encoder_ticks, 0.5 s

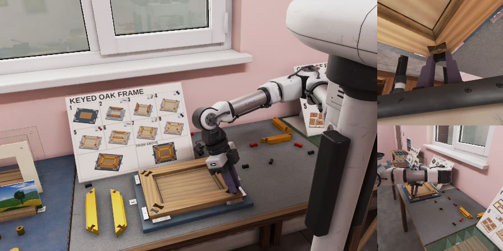R joints 28 92 -98 128 -75 96 55, 483 158 56, -28 -28 -92, 71 -70 0, 21. Torso joints 625. Base. Camera -177 466 613, 87 -23 -44, -28 -96 -5
2362,3090,929,3501,1199,3141,2670,21,625,0,0,2048

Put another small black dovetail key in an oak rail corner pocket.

2360,3087,921,3502,1189,3136,2671,0,625,0,0,2048
